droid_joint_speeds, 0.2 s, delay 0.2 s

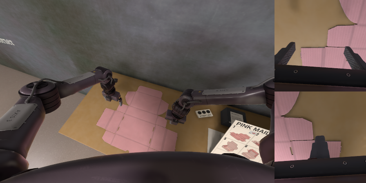R joints 75 50 -123 100 -47 -17 -22, 372 -251 66, 0 0 -100, -36 -93 0, 0. L joints 67 17 -98 53 -65 -9 -82, 548 139 79, 0 0 -100, -45 -89 0, 110. Torso joints 923. Base. Camera 128 -6 803, 57 -4 -82, -7 -100 0

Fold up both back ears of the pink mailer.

[-0.13, -0.10, -0.01, -0.19, 0.12, 0.02, -0.06, 1.00, -0.05, -0.05, -0.03, -0.10, 0.08, 0.01, -0.06, 0.43, 0.000, 0.000, 0.000, 0.00]
